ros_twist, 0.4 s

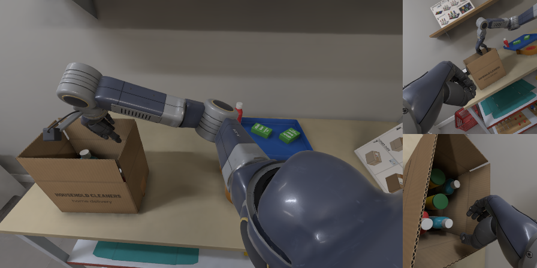R 588 -171 249, -6 -36 -93, 97 21 -14, 41, tips 15 19 124, 21 75 125, 4 76 125, -13 76 122, -27 78 110. L 397 343 352, 9 -50 -86, -51 72 -47, 0, tips 15 -41 123, 21 -51 125, 5 -50 125, -13 -51 122, -28 -53 109. Base. Head -45 41. Camera 93 -59 631, 53 -54 -65, -71 -70 0

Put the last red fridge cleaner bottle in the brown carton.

right_twist: {linear: {x: 0.016, y: -0.177, z: 0.131}, angular: {x: 0.16, y: -0.22, z: -0.60}}
right_gripper: {position: 0.043}
right_thumb: {thumb_x: 0.000, thumb_y: 0.000, thumb_z: 0.000}
right_index: {index_x: 0.000, index_y: 0.004, index_z: 0.000}
right_middle: {middle_x: 0.000, middle_y: 0.000, middle_z: 0.000}
right_ring: {ring_x: 0.000, ring_y: 0.000, ring_z: 0.000}
right_little: {little_x: 0.000, little_y: 0.000, little_z: 0.000}
left_twist: {linear: {x: 0.000, y: 0.001, z: 0.000}, angular: {x: 0.00, y: 0.00, z: 0.00}}
left_gripper: {position: 0.000}
left_thumb: {thumb_x: 0.000, thumb_y: 0.000, thumb_z: 0.000}
left_index: {index_x: 0.000, index_y: 0.000, index_z: 0.000}
left_middle: {middle_x: 0.000, middle_y: 0.000, middle_z: 0.000}
left_ring: {ring_x: 0.000, ring_y: 0.000, ring_z: 0.000}
left_little: {little_x: 0.000, little_y: 0.000, little_z: 0.000}
cmd_vel: {linear: {x: 0.000, y: 0.000}, angular: {z: 0.000}}
head: {pan: 0.00, tilt: 0.00}
